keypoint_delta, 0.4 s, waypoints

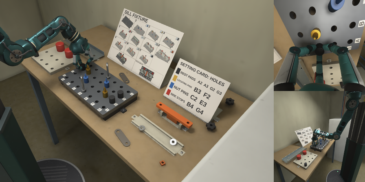R -278 704 1015, 1 100 -1, -100 1 -8, 22, tips 0 -19 151, 17 10 152, -17 10 152. Base. Camera 776, 1 66 76, 100 -1 0

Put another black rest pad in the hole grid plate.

R500503499487500500514499502t500502499i498499499m502498499 B500500500
